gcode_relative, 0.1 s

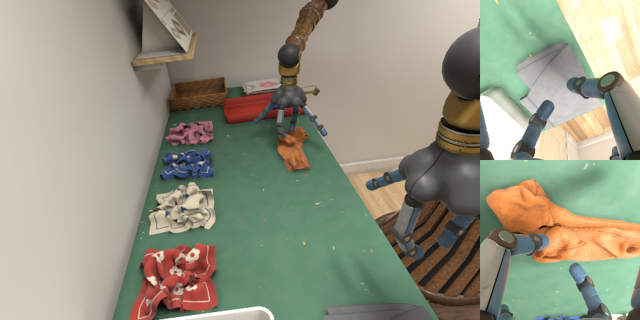R 580 -213 68, 6 9 -99, 60 79 11, 50, tips 0 -35 179, 146 0 158, 0 35 179, -144 0 159. L 502 555 238, 0 0 -100, -97 -24 0, 35, tips 0 27 179, 146 0 157, 0 -27 179, -146 0 158. Base. Camera 788 893 644, -1 -85 -52, -99 7 -10

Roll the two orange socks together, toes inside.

T1 G91 G1 X-4.6 Y-5.8 Z0.5 A-0.2 B0.0 C-0.8 S50.3
T2 G91 G1 X0.0 Y0.0 Z0.0 A0.0 B0.0 C0.0 S34.9
